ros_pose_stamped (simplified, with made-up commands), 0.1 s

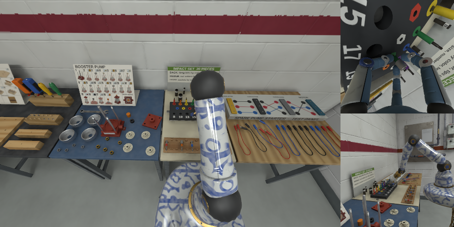R 632 -66 53, 74 -10 -67, 67 -6 74, 22, tips 0 -18 145, 17 8 146, -18 8 147. Base. Camera 16 153 727, 63 2 -78, 3 -100 0
pose: {position: {x: 0.6320, y: -0.0662, z: 0.0525}, orientation: {x: 0.680, y: 0.610, z: 0.263, w: 0.310}}
gripper: {position: 0.0221}
thumb: {thumb_x: 0.0000, thumb_y: -0.0178, thumb_z: 0.1454}
index: {index_x: 0.0175, index_y: 0.0082, index_z: 0.1465}
middle: {middle_x: -0.0182, middle_y: 0.0081, middle_z: 0.1466}
base: {forward: 0.0000, left: 0.0000, turn_left: 0.000}

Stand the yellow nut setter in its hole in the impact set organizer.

pose: {position: {x: 0.6261, y: -0.0664, z: 0.0632}, orientation: {x: 0.680, y: 0.610, z: 0.263, w: 0.310}}
gripper: {position: 0.0257}
thumb: {thumb_x: 0.0000, thumb_y: -0.0205, thumb_z: 0.1462}
index: {index_x: 0.0189, index_y: 0.0097, index_z: 0.1465}
middle: {middle_x: -0.0188, middle_y: 0.0097, middle_z: 0.1466}
base: {forward: -0.0002, left: -0.0001, turn_left: 0.000}
